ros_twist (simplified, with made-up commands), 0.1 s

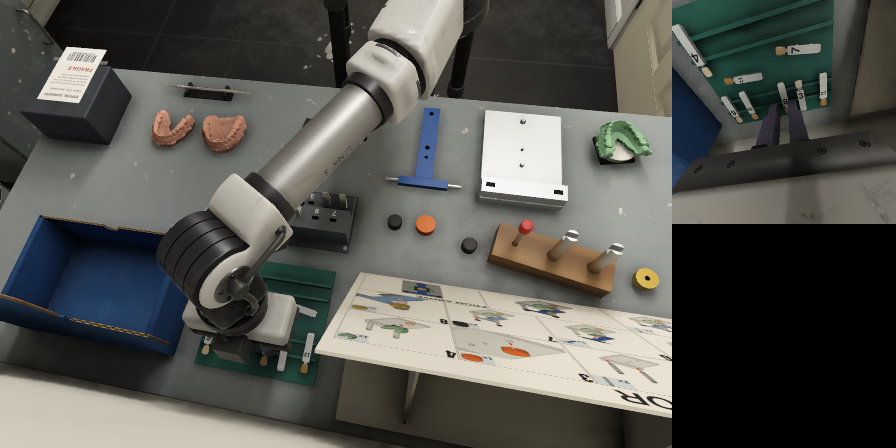R 914 -254 40, 14 -3 -99, 21 98 0, 13. Base. Camera 1018 -112 609, -42 -7 -90, 2 100 -9

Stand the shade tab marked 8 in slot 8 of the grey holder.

twist: {linear: {x: 0.011, y: 0.010, z: -0.030}, angular: {x: 0.00, y: 0.00, z: 0.00}}
gripper: {position: 0.013}
cmd_vel: {linear: {x: 0.000, y: 0.000}, angular: {z: 0.00}}
